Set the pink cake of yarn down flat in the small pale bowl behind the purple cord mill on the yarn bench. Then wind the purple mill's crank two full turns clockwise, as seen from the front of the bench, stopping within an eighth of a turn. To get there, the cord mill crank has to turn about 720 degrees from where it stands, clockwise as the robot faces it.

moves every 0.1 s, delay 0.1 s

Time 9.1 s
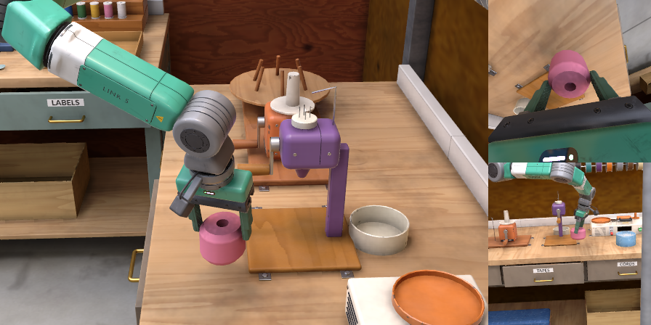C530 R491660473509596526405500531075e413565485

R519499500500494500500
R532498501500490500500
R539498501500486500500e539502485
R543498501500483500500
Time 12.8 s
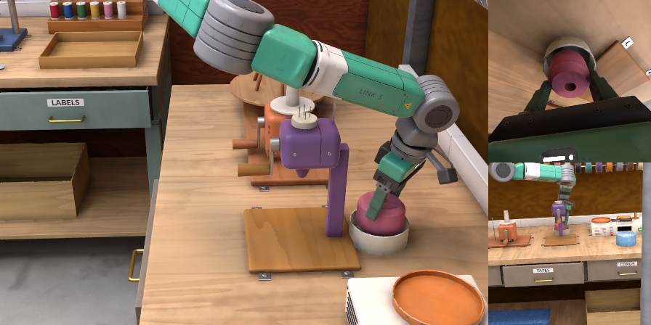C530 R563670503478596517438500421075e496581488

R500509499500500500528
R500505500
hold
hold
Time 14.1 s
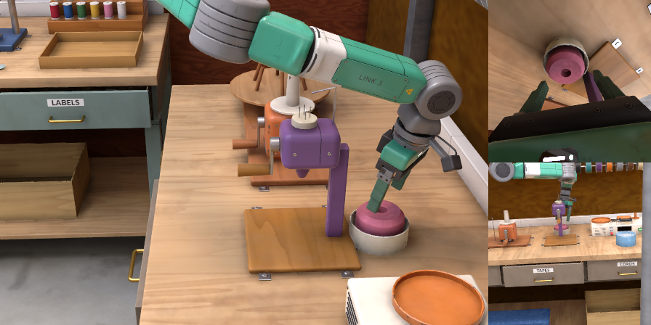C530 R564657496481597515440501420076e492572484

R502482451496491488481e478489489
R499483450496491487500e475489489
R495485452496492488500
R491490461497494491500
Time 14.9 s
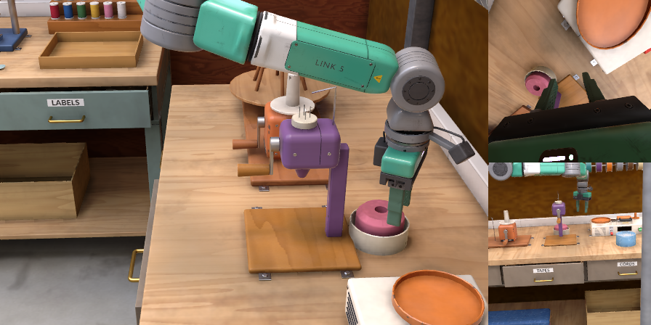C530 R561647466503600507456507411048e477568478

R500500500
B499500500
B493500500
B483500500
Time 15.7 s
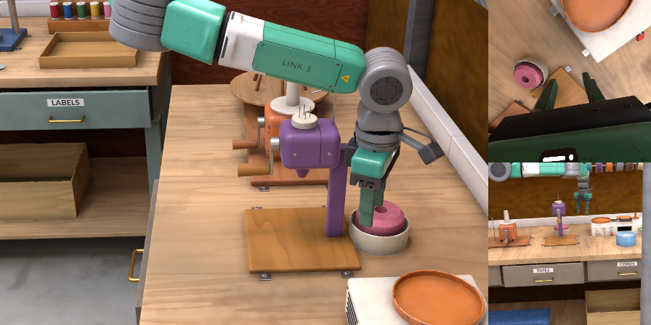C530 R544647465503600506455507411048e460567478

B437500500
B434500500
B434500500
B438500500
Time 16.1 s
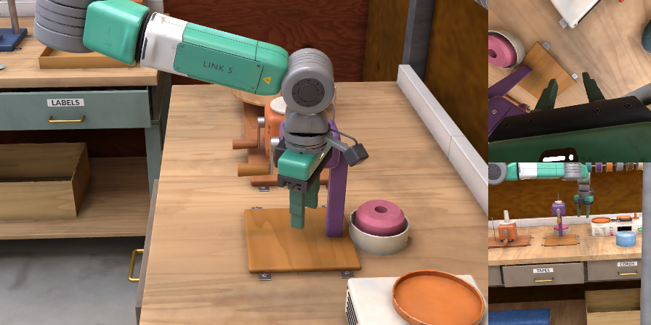C530 R516647465503600506455507411048e432567477

B443500500
B450500500
B460500500
B471500500
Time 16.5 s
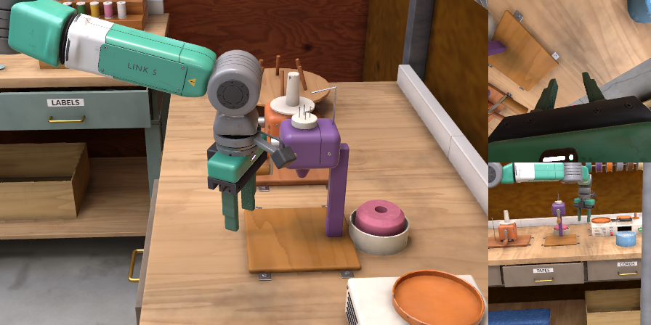C530 R494647464503600506455507411048e410567476

B483500500
hold
hold
hold
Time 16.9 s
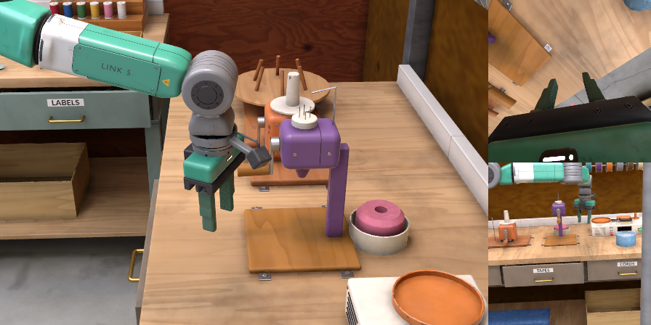C530 R490647464503600506455507411048e406568476

hold
hold
hold
R501498508499498497500
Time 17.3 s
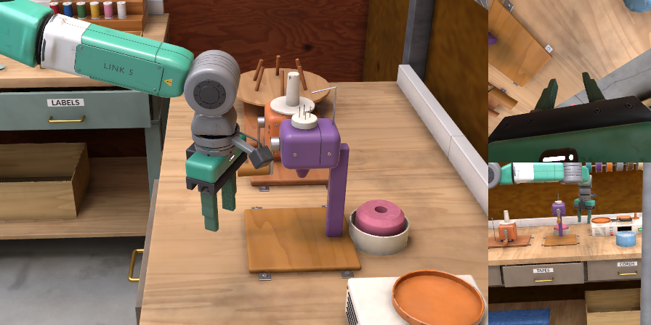C530 R490647464503600506455507411048e406567476

R502496517498495493500
R502495523497492489500
R503494525496491487500
R504494525496490486500e476498496
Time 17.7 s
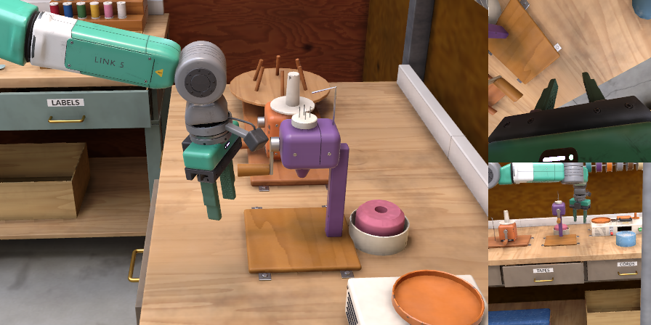C530 R491645472516599503465508406048e398567474

R504494525496489486500e476498496
R503494523496490485500
R503494524496490485500
R504492523495489485500
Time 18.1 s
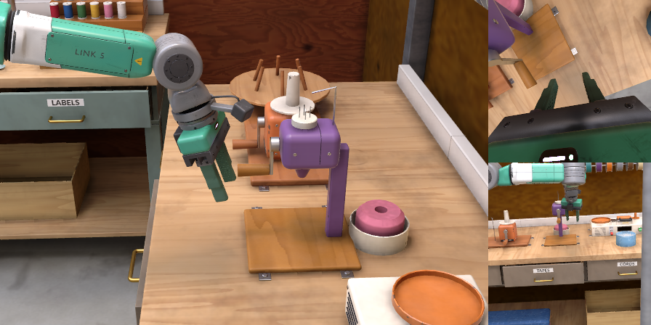C530 R493642482536593500482507402048e388567473

R504494524495489486500
R504495527496490486500
R506495528497490486500
R508497528497492488500
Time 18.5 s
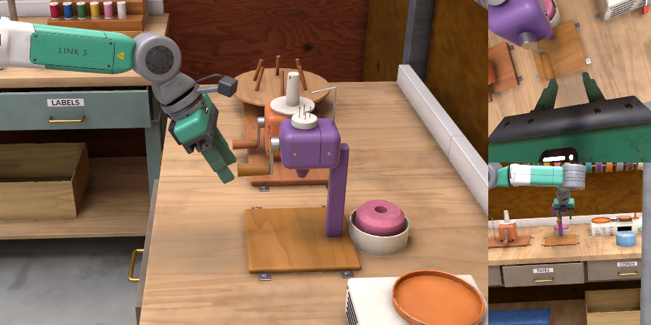C530 R495640493554584501498502400048e381572473

R508500524498494492500
R506501517499497496500
R503502509
R501501504
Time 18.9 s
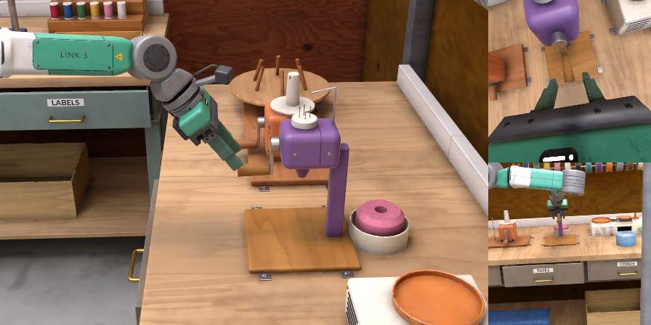C530 R497640501560580502503500400048e381576474

hold
hold
hold
R504506500
R507513500
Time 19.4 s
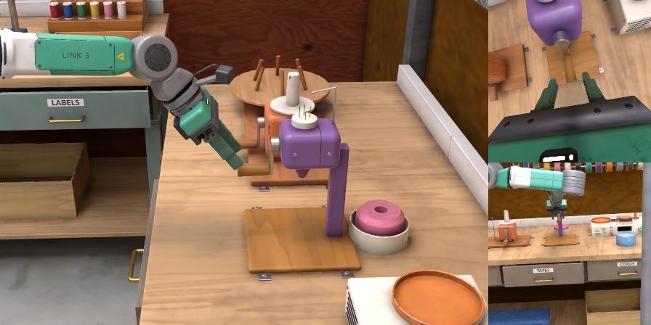C530 R498640501560580502503500400048e382577474

R512521500
R515526500500500500493
R516526500
R514523501500500500497
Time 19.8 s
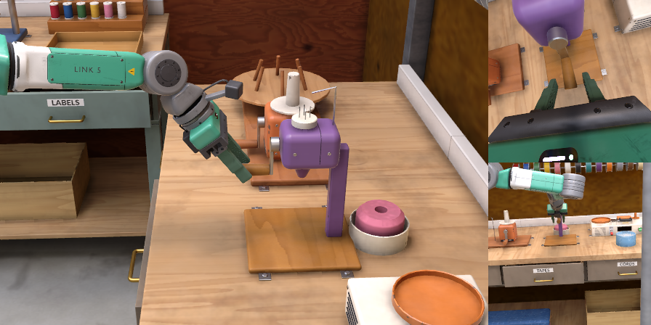C530 R503649501560580502503500400041e388583475

R510517500
R507510500
R503505500
hold
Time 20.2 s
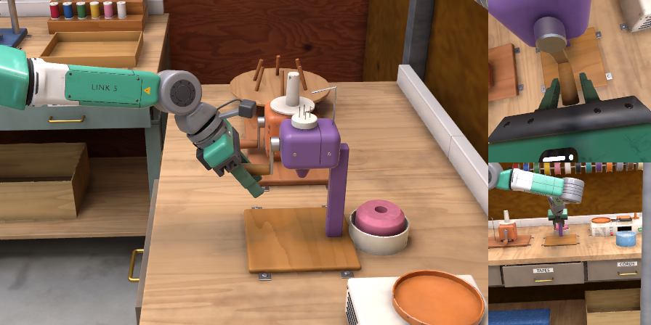C530 R507656501560580502503500400039e392586476

R500500500
R500499500500500500483
hold
R500500500
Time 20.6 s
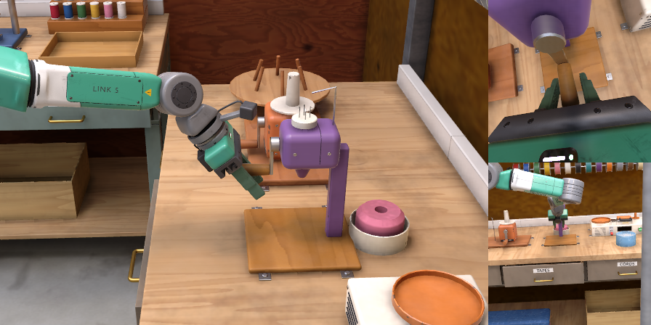C530 R507656501560580502503500400024e392586476

hold
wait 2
R500500503
R500499507
R500497514
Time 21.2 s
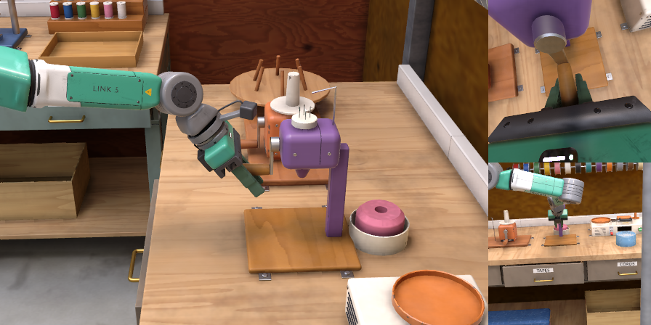C530 R507656501560580502503500400024e392586476

R499494519
R499487521
R499480522
R499471518
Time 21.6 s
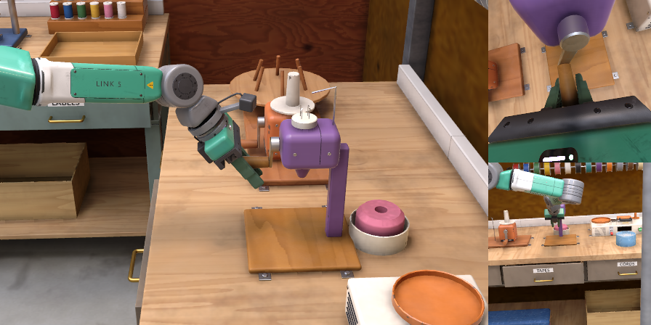C530 R507652509560580503503501400024e393586476

R500466511e503486497
R500463503
R501462494
R501464485
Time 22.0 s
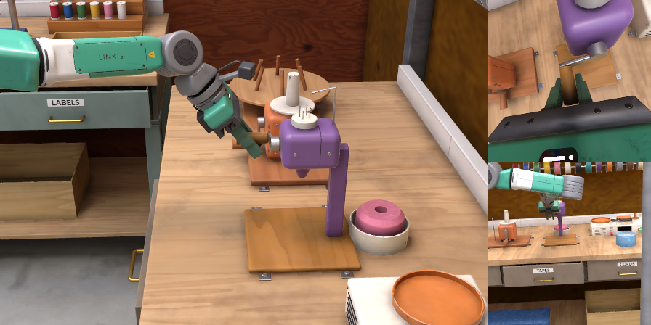C530 R507639514560580503504501400023e394579475

R501467478
R502474472499501500497
R502481469
R502490468
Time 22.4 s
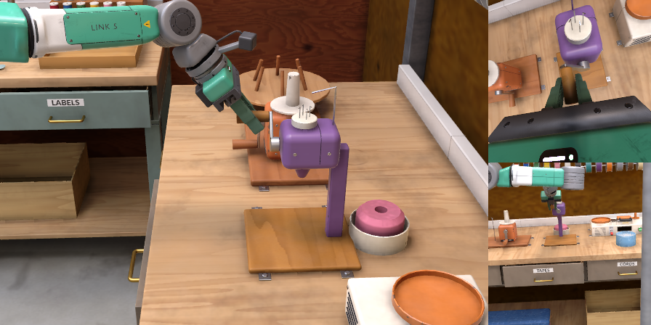C530 R507627506560580503503502400023e391570473

R502499468
R501509469
R501518473
R500527478
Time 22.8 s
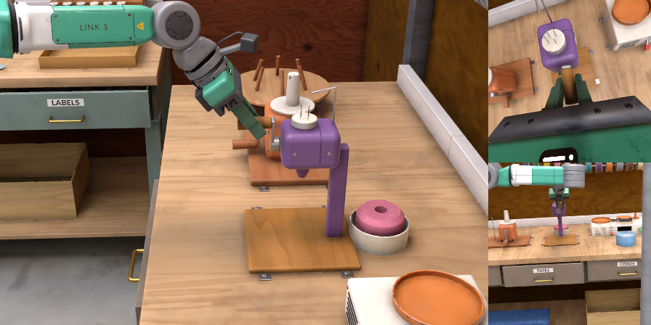C530 R507627495560580503503502400023e388571473

R500532485
R499537493
R499540501
R499540511499500500507
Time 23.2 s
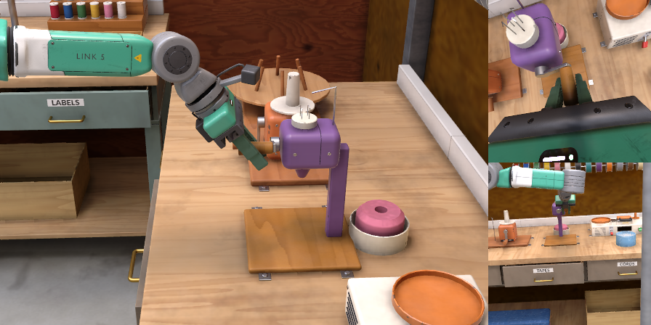C530 R508639489560580502503501400024e388579474

R498536519
R498530526
R498523528
R498514529
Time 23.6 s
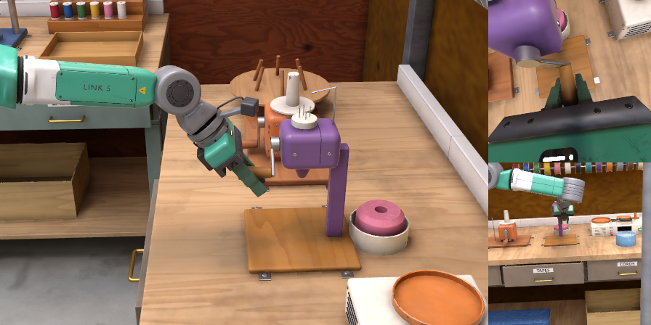C530 R507653495560580502503501400024e390587476

R498507530
R498496529
R498488528
R499479523
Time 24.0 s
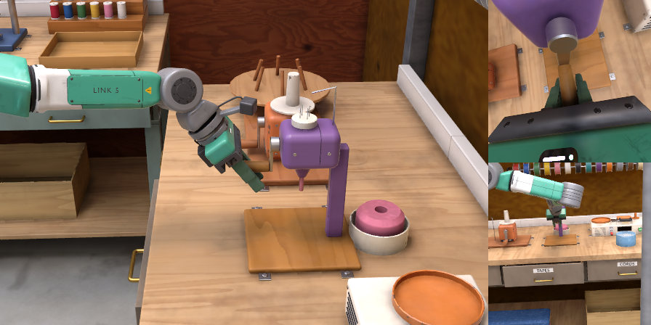C530 R507654506560580503503501400024e391590477

R499473519
R499467511
R499463504
R500462494500500500500
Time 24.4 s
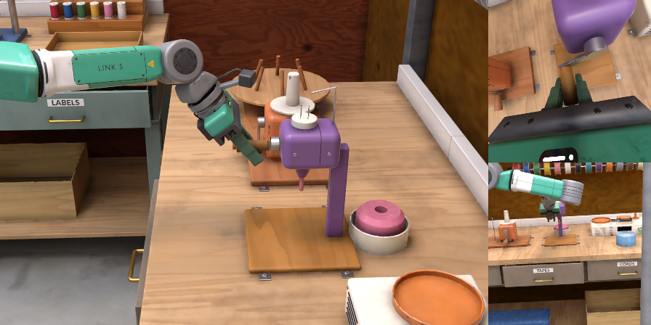C530 R507642513560580503503501400024e393584476

R501463485
R501468476
R501475470
R501484466
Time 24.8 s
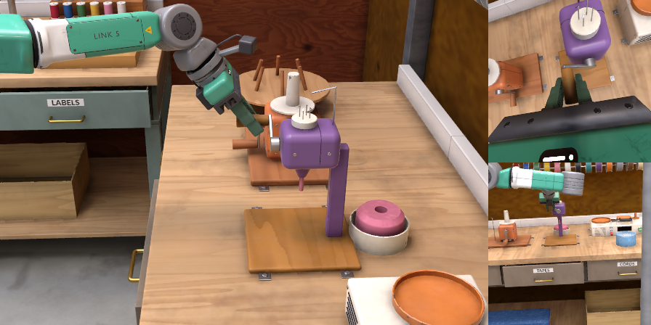C530 R507628509560580504504502400023e391575474

R501493465
R501503468
R501511471
R501520475
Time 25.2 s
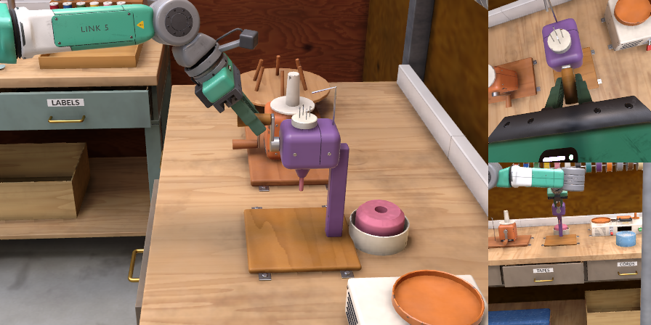C530 R507625497560580503503501400023e388574474

R500527479
R500533486
R500538493
R499539504
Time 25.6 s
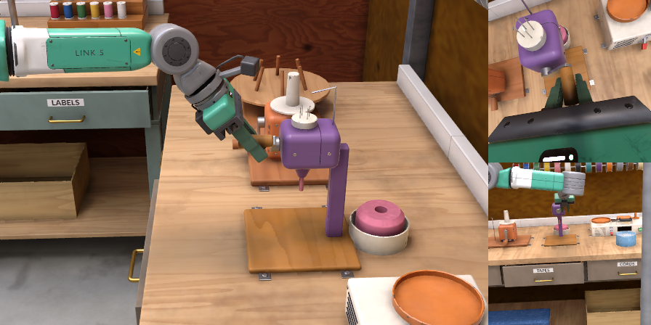C530 R508636489560580503503501400024e387580475

R499540512
R498535520
R498529526
R498521526
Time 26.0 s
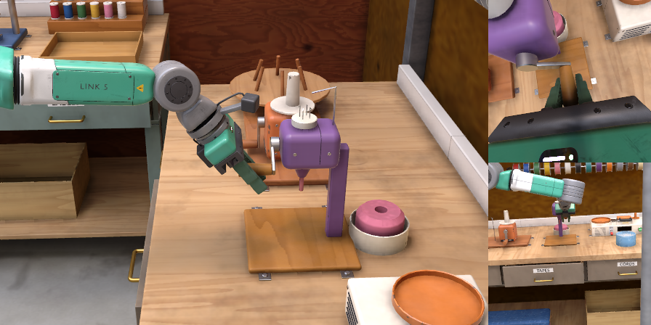C530 R508651493560580503504501400024e388589477

R498514523
R499508518
R499505513
hold
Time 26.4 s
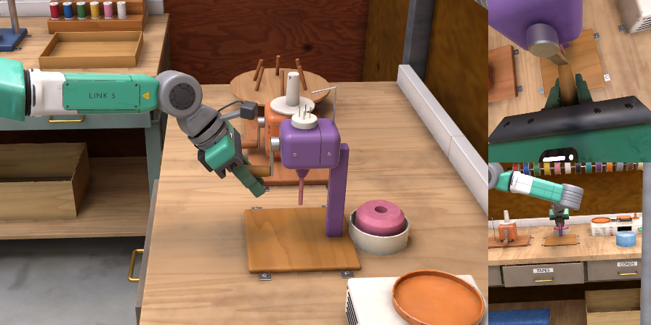C530 R507655500560580503503501400024e389592478

hold
hold
hold
R499502503499500500527
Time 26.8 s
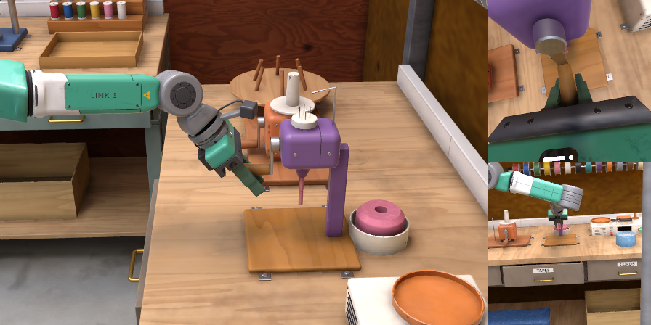C530 R507655501560580502503501400024e390593478

hold
hold
hold
R497496499
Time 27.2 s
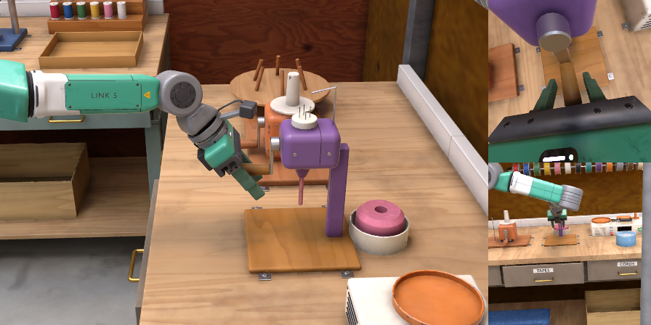C530 R507656502560580502503500400051e390593478

R491490499
R483481498
R474472499
R468469499
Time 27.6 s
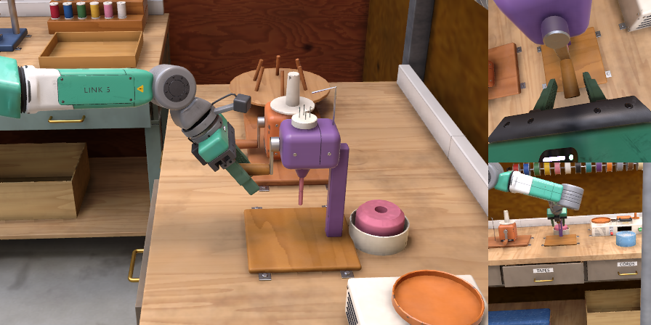C530 R502650502560580502503500400051e383589477

R465472498
R470478499e469487499
R478484499
R489491500
